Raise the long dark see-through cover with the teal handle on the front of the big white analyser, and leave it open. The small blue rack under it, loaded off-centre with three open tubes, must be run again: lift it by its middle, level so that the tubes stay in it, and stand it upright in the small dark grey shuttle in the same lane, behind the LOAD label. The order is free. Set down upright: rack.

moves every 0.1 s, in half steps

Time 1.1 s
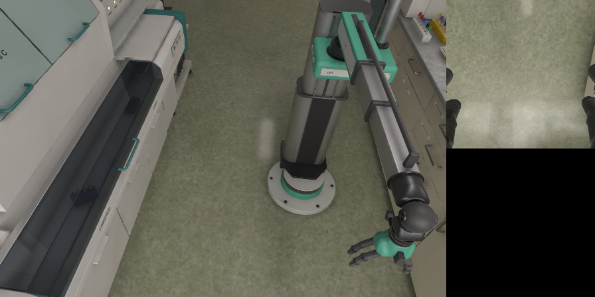C547 R610725345500600500599500485126t518426647i518574647m482574647r482426647e614664370

Rt500501500i500499500m500499500r500501500
R492500504497504501500t500509500i500491500m500491500r500509500
R477500513496512502500t500512500i500488500m500488500r500512500
R459500526493520503500t500511500i500489500m500489500r500511500
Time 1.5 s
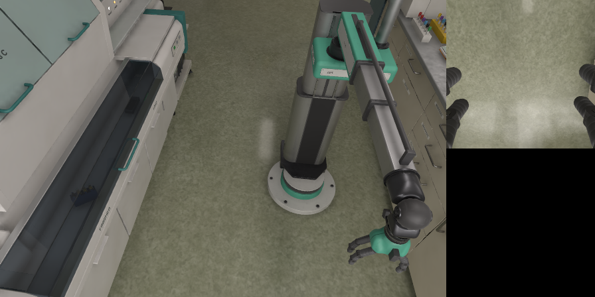C547 R607725347499600498598501479111t518437647i518563647m482563647r482437647e612664372

R442498533488528504500t500507499i500490499m500490499r500510499
R430498540487534506500t500506500i500489500m500489500r500511500
R427496541487534506500t500505500i500489500m500489500r500511500
R427496541485534504500t500506500i500488500m500488500r500512500
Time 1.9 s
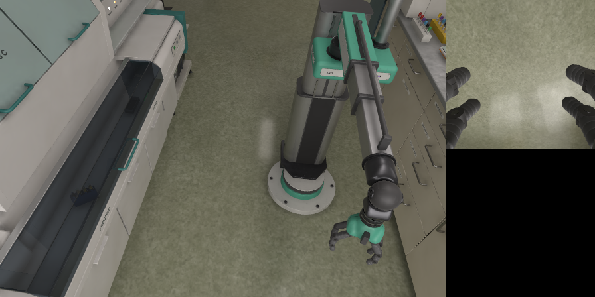C547 R592725355494599489590501456090t518444647i518550647m482550647r482450647e602664385

R428496543484534506500t500507500i500489500m500489500r500511500
R426494542486536507500t500508500i500489500m500489500r500511500
R427494541487536506500t500509500i500488500m500488500r500512500
R426492542487534506500t500509500i500488500m500488500r500512500
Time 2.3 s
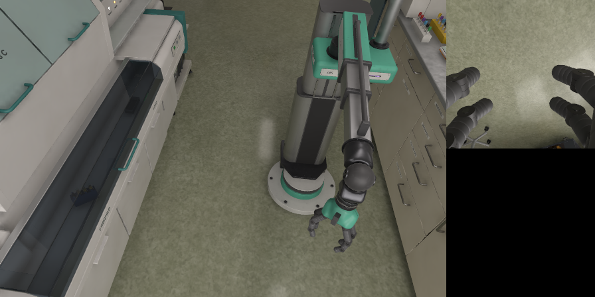C547 R577724363487597481577498436069t518453647i518538647m482538647r482462647e592664399

R425490544485534504500t500509500i500488500m500488500r500512500
R426490542485534504500t500511500i500488500m500488500r500512500
R426492542487534506500t500512500i500489500m500489500r500511500
R426490542485534504500t500512500i500494500m500494500r500506500
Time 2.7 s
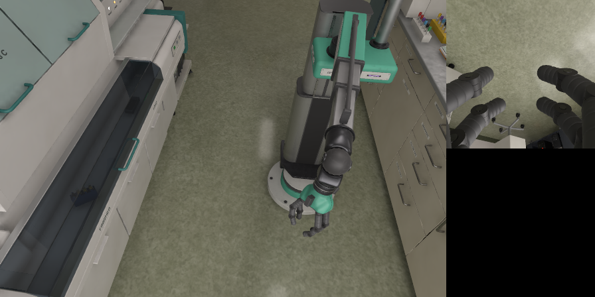C547 R559721374476594475555491417038t518469647i518523647m482523647r482477647e583663412

R425490544485536504500t500512500i500496500m500496500r500504500
R425488544485536504500t500505499i500492498m500492498r500509498
R425488544484534506500t500515494i500476490m500476490r500524490
R424488546484534506500t500504499i500495499m500495499r500504499
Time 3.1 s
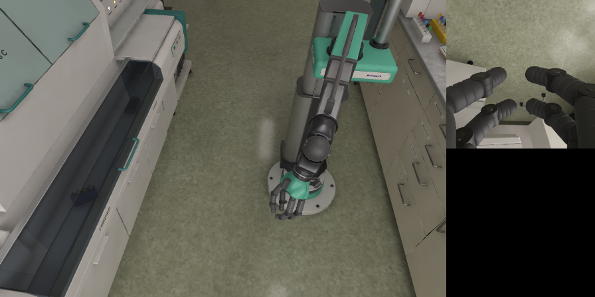C547 R541719384466590471532482407009t518483644i518508642m482508642r482493642e574663423

R424488546485534504500t500512497i500488495m500488495r500511495
R424488546485534504500t500496503i500514505m500513505r500487505
R424486546485534504500
R426486547485534504500r500488504
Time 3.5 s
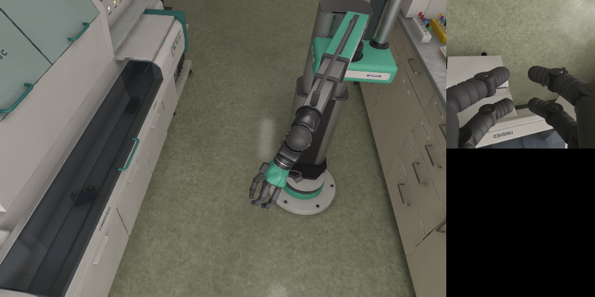C547 R524716394456585471507471405020t518481646i518517646m482517646r482483646e565664433

R424486546485534504500
R424484546485534504500m500502500
R423484547483534503500
R425486548482534505500
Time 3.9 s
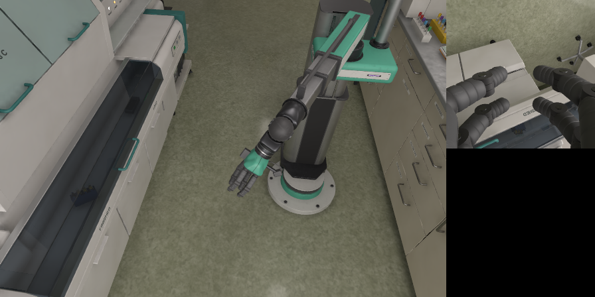C547 R507713404446580473484459410024t518480646i518520647m482520647r482480647e555663441

R426486547484534506500
R423486547485534504500
R423486547483534503500
R424486550482534505500
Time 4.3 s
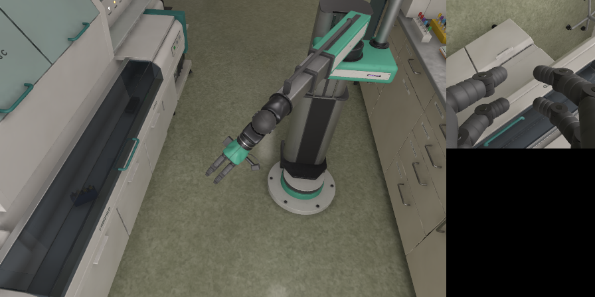C547 R490710415438575479463448423024t518480646i518520647m482520647r482480647e545663447

R424488550482534505500
R425488548484534506500
R423488547484534506500
R425488548481534507500
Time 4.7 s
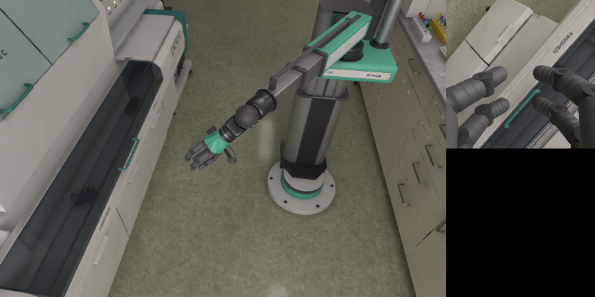C547 R473707426431571486448437442024t518480646i518520647m482520647r482480647e533663453

R424488550481532507500
R422488552484532506500
R424488550484534506500
R424488550482534505500
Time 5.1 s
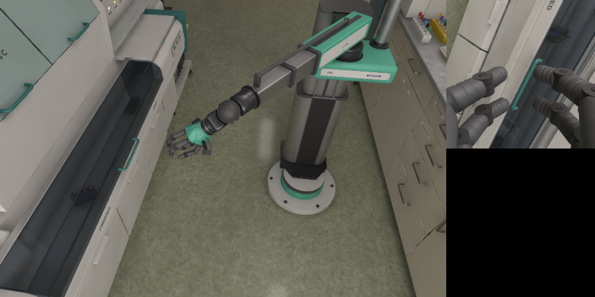C547 R458705436426567494440429463024t518480646i518520647m482520647r482480647e521664457

R424488550482534505500
R425488551481532507500
R425490551481532507500
R430492547484532506500
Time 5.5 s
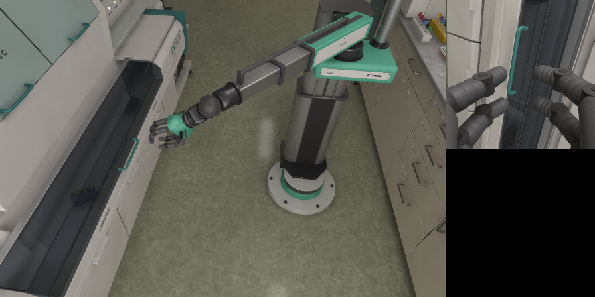C547 R439702449423563505437423493024t518480646i518520647m482520647r482480647e507663462

R434494542486530507500
R448494535488524507500
R463496526491516503500
R481496514494508501500
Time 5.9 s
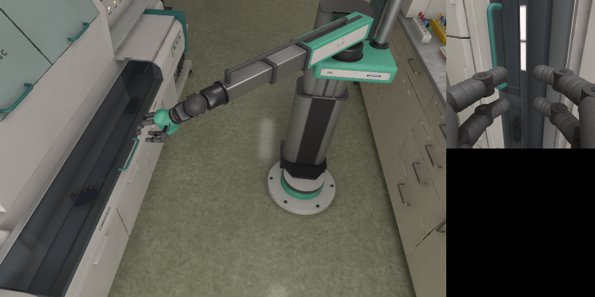C547 R428701456422561512440421509024t518480646i518520647m482520647r482480647e497664464

R492498504
hold
R500500500
hold
R500504500e501506498
R500516500e501518498
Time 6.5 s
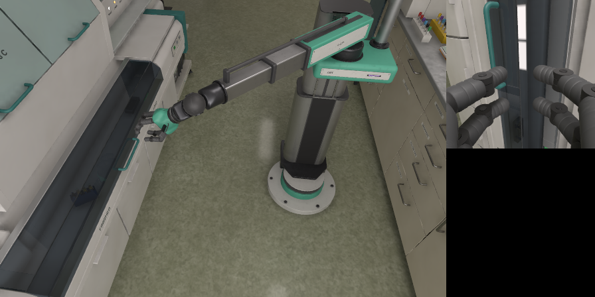C547 R428701457422561512440421509024t518480646i518520647m482520647r482480647e496664464

R500532500e500532500
R500546500e498540499
R500556500e496544499
R500554500e496544499
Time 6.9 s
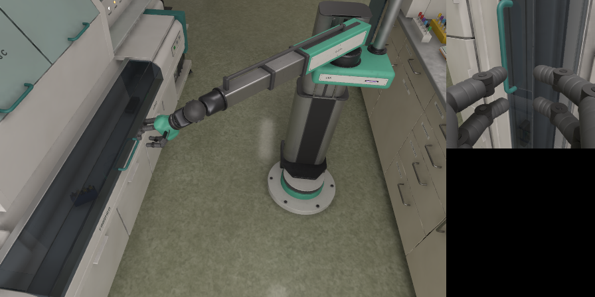C547 R428710456423562512439422509024t518480646i518520647m482520647r482480647e496672464

R500550500e498544499
R500550500e498542499
R500550500e498542499
R500550500e498542499
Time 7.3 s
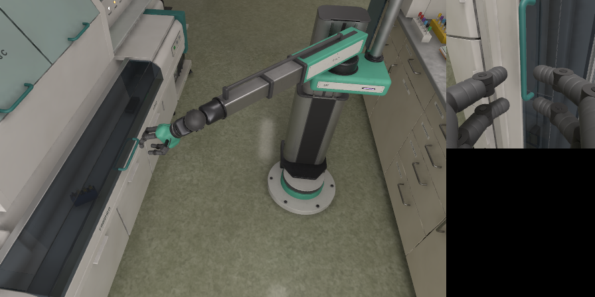C547 R428720456423562512438422510024t518480646i518520647m482520647r482480647e495682464

R500544500e503542499
R500530500e506538499
R500514500e504520498
hold
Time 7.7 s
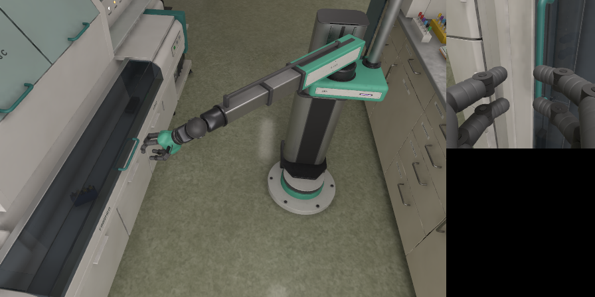C547 R428727456422561512440421509024t518480646i518520647m482520647r482480647e496690464

hold
hold
hold
R490502501t500502500i500496499m500496499r500504499
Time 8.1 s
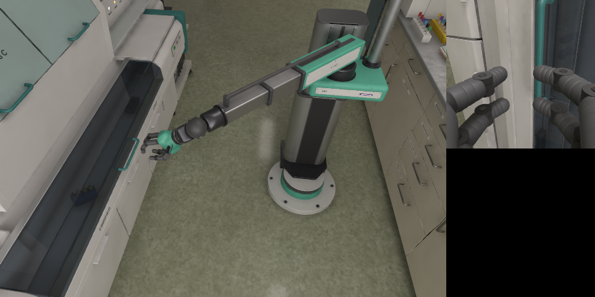C547 R428727456422561512440421509024t518480646i518520647m482520647r482480647e496689464

R478506500499500497500t500508498i500488496m500488496r500512496
R461508498t500503499i500494498m500495498r500506498
R448506499499498497500t500499501i500502501m500502501r500497501
R444510501499498494500
